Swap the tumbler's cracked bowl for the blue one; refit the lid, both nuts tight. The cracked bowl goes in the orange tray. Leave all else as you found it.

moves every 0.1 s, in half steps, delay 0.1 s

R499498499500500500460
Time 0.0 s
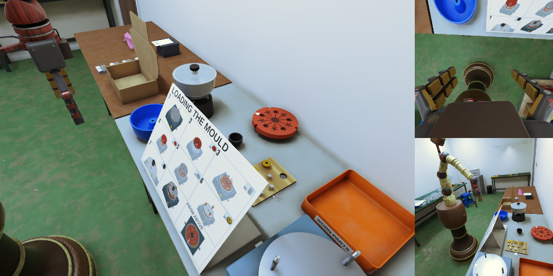C544 R415588368500600500560500420132e340452337

R499486499500500500460
R499470499500500500460
R499446499
R497430497
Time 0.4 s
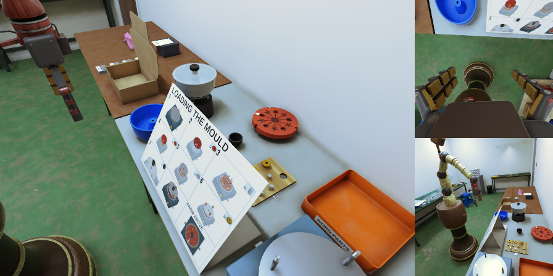C544 R415583368500600500560500420129e337450335

R499424499500500500460
R499428499499500501460
R500440500499500501460
R500456500501500501460
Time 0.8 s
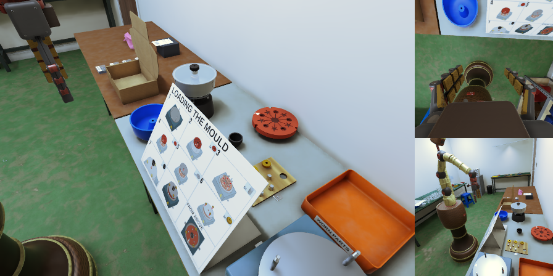C544 R415569368501600500560499420096e331447333

R499474499501500501460
R500486497500500500463
hold
hold
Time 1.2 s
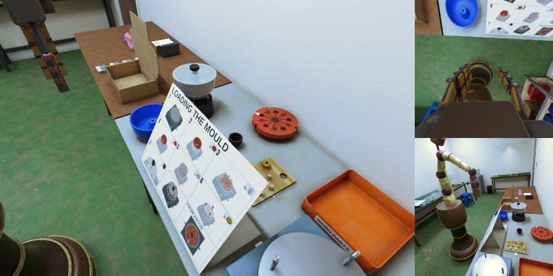C544 R415566368500600500560500420064e330446332

hold
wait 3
R497496497
R496494496
hold
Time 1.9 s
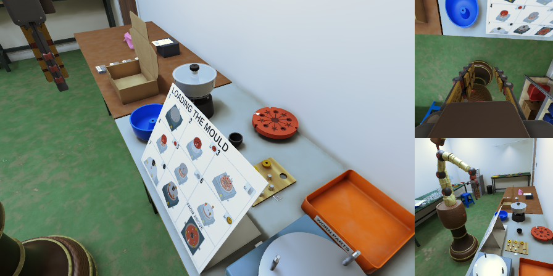C544 R415566368500600500560500420050e330446332

hold
hold
hold
B501498500
B504494501
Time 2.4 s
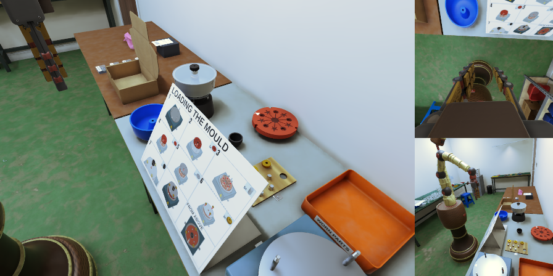C544 R414565368500600500560500420050e329446332

B509487502
B514480503
B518473503
B522467504
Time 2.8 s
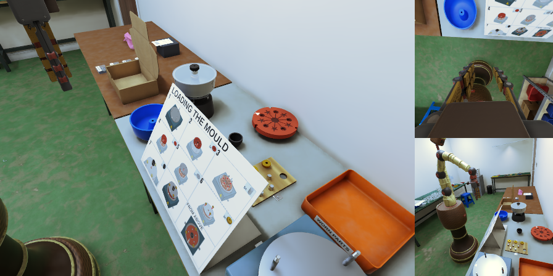C544 R421565366500600500560500420050e338446329

B526461505
B530456506
B533452507
B536448507
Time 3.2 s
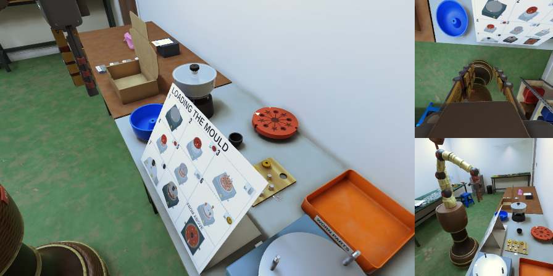C544 R436565362500600500561500421050e352446325

B538444507
B540441508
B541439508
B542438508
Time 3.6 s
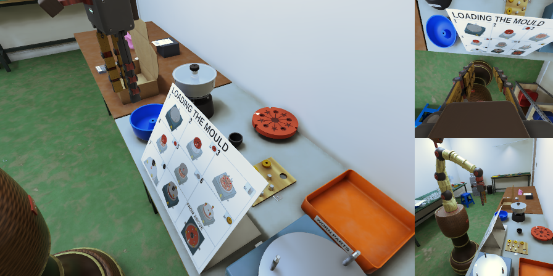C544 R464565355500600500563500422050e385446315

B543438508
B543438509
B541439509
B540441508
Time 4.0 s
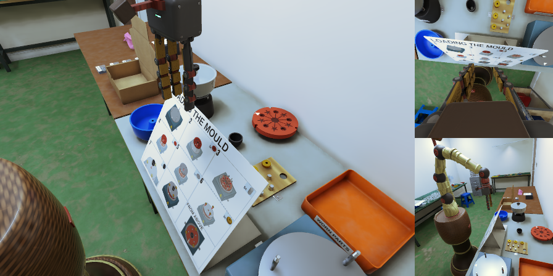C544 R489565350500600500565500424050e407446308

B538444507
B536447507
B533451507
B530455506
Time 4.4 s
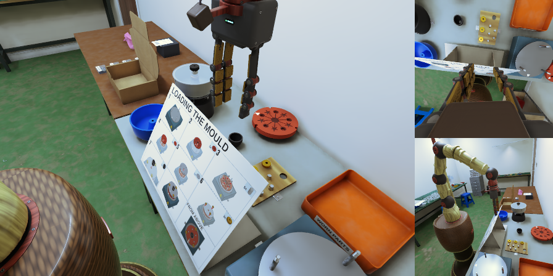C544 R515565344500600500566500425050e433446301

B527460505
B523466504
B519473504
B514479503
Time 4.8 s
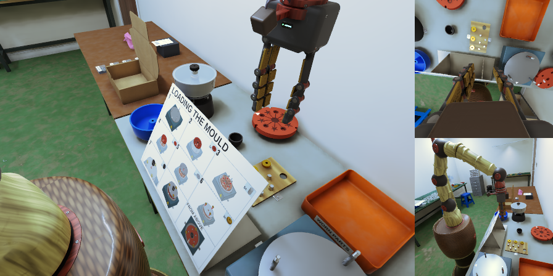C544 R536565340500600500568500426050e456446296

B510486502
B505493501
hold
hold
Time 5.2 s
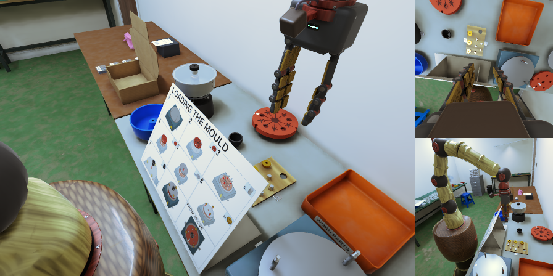C544 R541565339500600500568500427050e460446295

hold
hold
R499498501500502500500
R491502516500512500500
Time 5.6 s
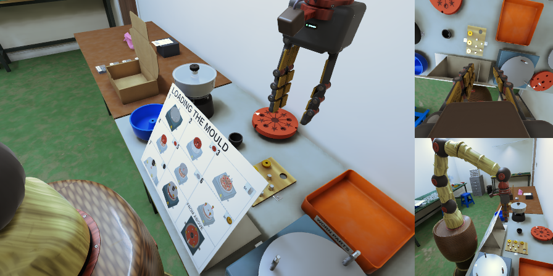C544 R541565340500600500568500427050e460446295

R479506538500524500500
R469512564500538500500
R461514581500548500500
R458518591500554500500
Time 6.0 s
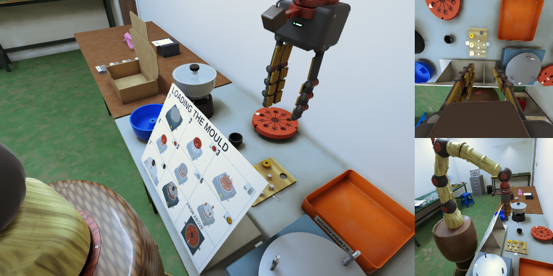C544 R538567347500600500555500417050e461447298

R455518594501556501500
R455518597503556500500
R454518596503556500500
R455518594503556500500
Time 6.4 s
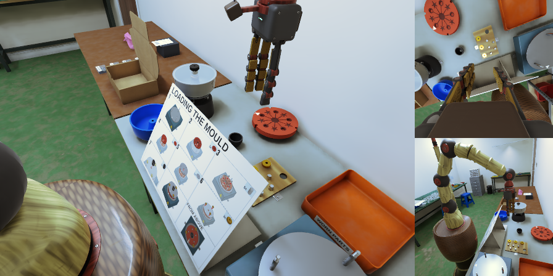C544 R529571367500600499519499402050e462449306

R456518596501556501500
R456518596501556501500
R456518596503556500500
R456518596503556500500
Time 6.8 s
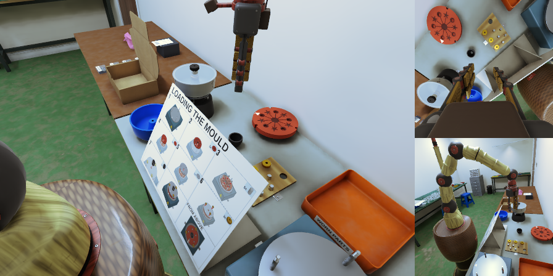C544 R518576390500600499474499403050e463454320

R456518596503556500500
R456518596503556500500
R456518596503556500500
R456518596503556500500
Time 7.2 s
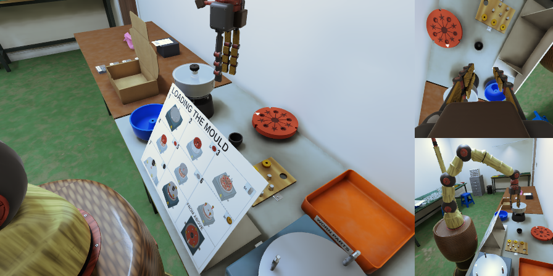C544 R510580407500600499443499418050e464458329

R455518594503556500500
R455518594503556500500
R456518596503556500500
R456518596503556500500
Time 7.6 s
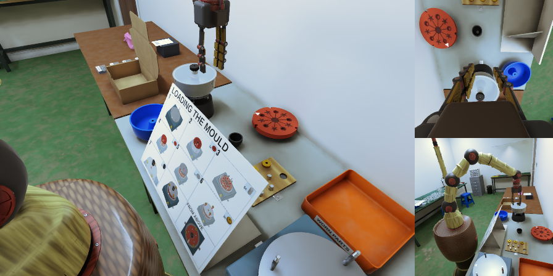C544 R500585430500600499413500451050e462468346

R458518594501556501500
R459516587501554501500
R465514577503554500500
R473510557503544500500
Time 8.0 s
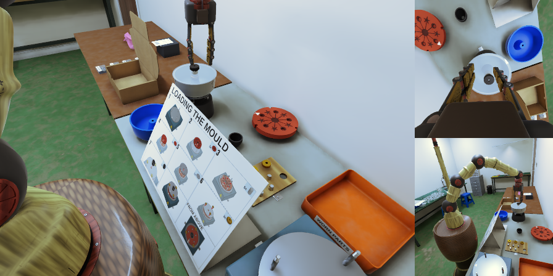C544 R492589448500600499401500484050e461476357

R482504538503532500500
R491500516503518500500
hold
hold
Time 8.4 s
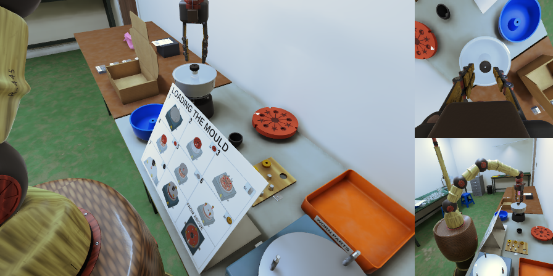C544 R488591457500600500400500509050e460482363

hold
hold
hold
R501496499
hold
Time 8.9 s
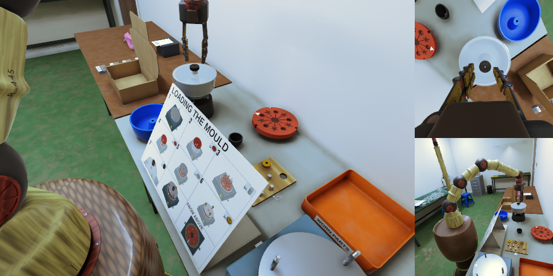C544 R488591457500600500400500509050e460482363

hold
hold
R497512494
R495528493
R495536493
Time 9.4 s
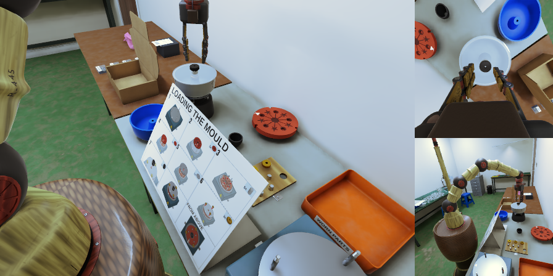C544 R488593457500600500400500509050e460483363

R498530496
R500516497500500500500
hold
hold
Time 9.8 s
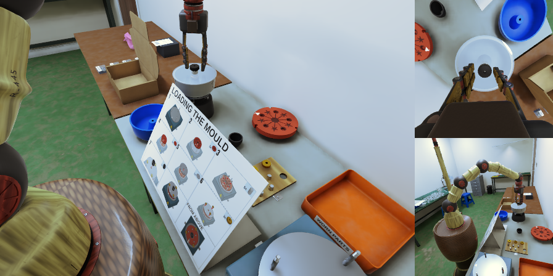C544 R487599457500600500400500509050e460485365

R500494494500500500460
R500496497500500500460
R500496497500500500460
hold
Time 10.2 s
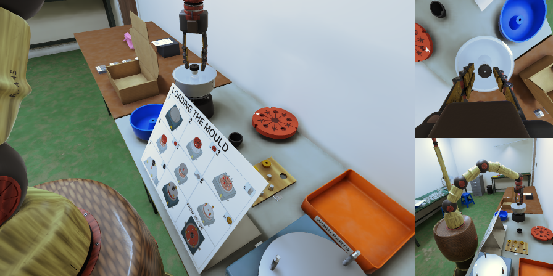C544 R487599457500600500400500509050e460485365

hold
R500496497500500500460
R500496497500500500460
R506496497501500499500
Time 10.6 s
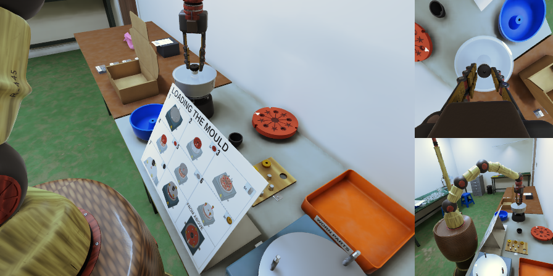C544 R487599457500600499400500509034e460485365

hold
hold
hold
hold
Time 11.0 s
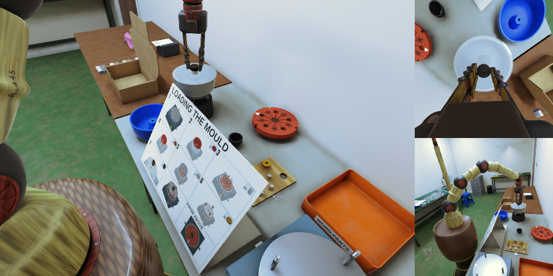C544 R487599457500600500400500509034e460485365

R506494497501454499500
R506494497501408499500
R506494497501382499500
R506494497501380499500
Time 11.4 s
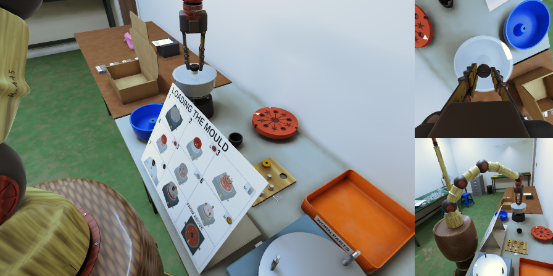C544 R486599457500600500402500479033e460485365

R506494497501380499500
R506494497500382500500
R507494498500382500500
R507494498501380501500
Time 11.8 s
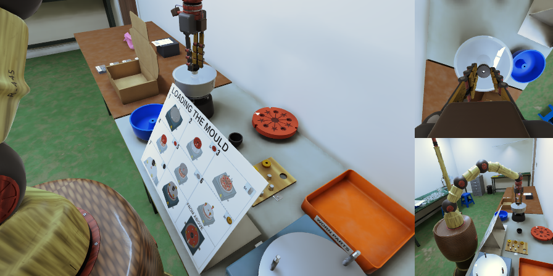C544 R486599457500600499450499413033e460485365

R507494498501380501500
R507494498501382499500
R507494498501382499500
R507494498503382500500
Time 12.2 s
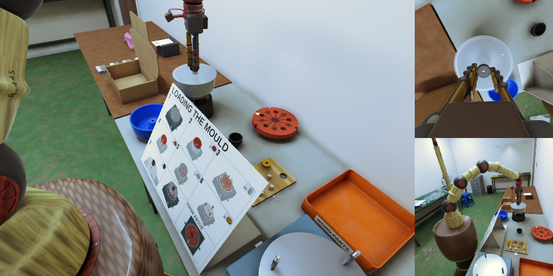C544 R487599456499600499541500409033e460485365

R506494500503380500500
R506494500503380500500
R506494500503382500500
R504494498503382500500
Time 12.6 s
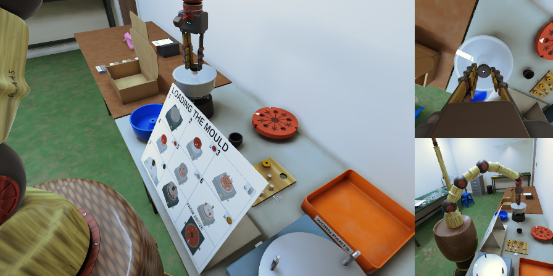C544 R487599456500600499595500470033e460485365

R504494498501382501500
R504494498501382501500
R504494498501382501500
R504494498501380501500
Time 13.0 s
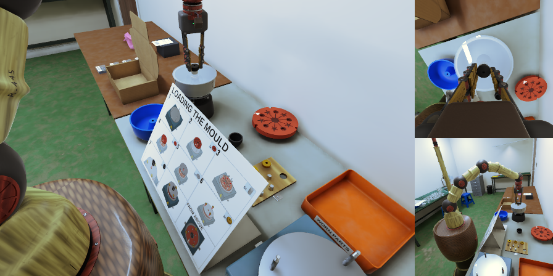C544 R487599456501600499591500540033e460485365

R504494498501380501500
R504494498501382501500
R504494498500382500500
R503494497500382500500
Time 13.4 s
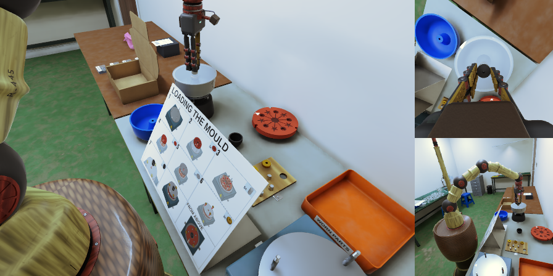C544 R487599457500600500521500598033e460485364

R503494497500380500500
R504494496500380500512
R504496496500382500500
R504496496500390500500
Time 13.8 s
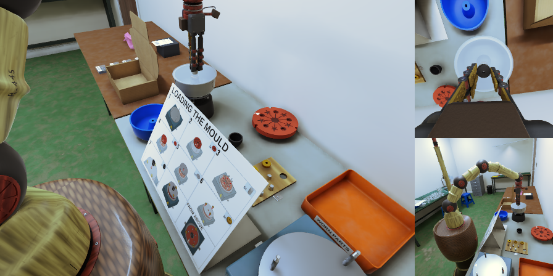C544 R487599457500600500450500586033e460485364

R504496496500430500500
R501496496500484500500
R500494497501546499500
R499494499501590499500
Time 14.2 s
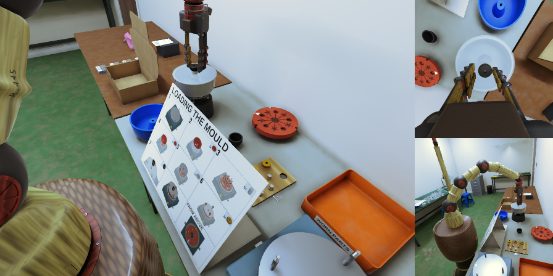C544 R488599456500600499415500553046e460485364

R497496497500612500500
R500498497500616500500
R501498496500616500500
R501496496500616500500
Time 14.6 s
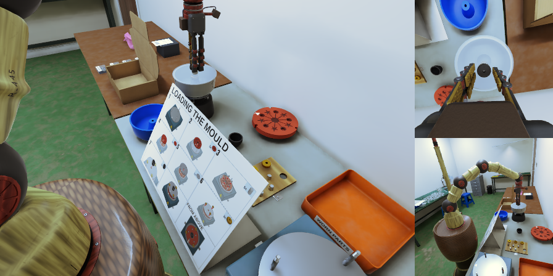C544 R487599457500600500470500596046e460485364

R500494497500616500500
R500494497500616500500
R500496497500616500500
R498496496500616500500
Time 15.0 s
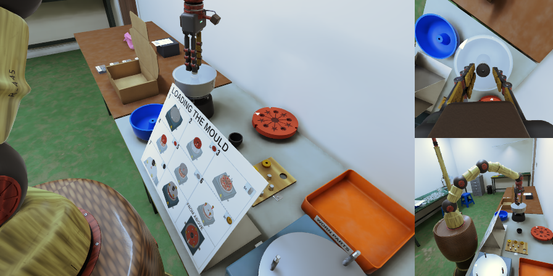C544 R487599457500600500559500581046e460485364

R500496497499616499500
R500496497499616499500
R500496497500618500500
R498496496500618500500
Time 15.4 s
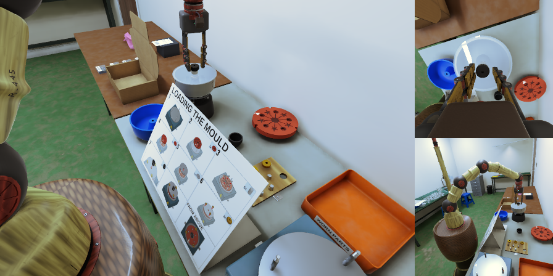C544 R487599457500600500599500511046e460485364

R500496494500616500500
R500496497500616500460
R500496497500616500460
R500496497500608500460
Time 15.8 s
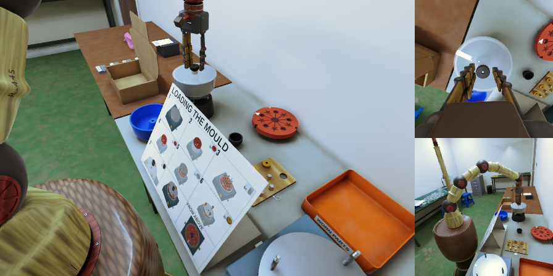C544 R487599457500600500575500434046e460485364

R498496496500570500500
hold
R500496497500504500460
hold
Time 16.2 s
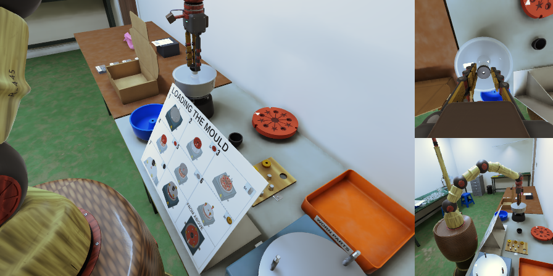C544 R487599457500600500542500409035e460485364

hold
hold
R498496496501454499500
R498496496501408499500
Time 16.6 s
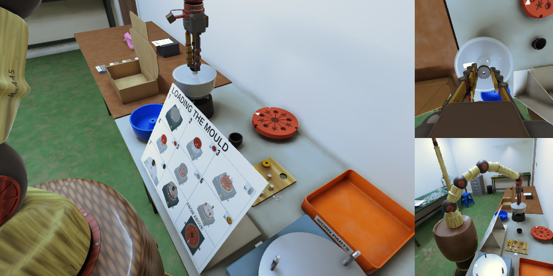C544 R487599457500600500544500410034e460485364

R498496496500384500500
R498496493499382501500
R498496493500382500500
R500496492500382500500
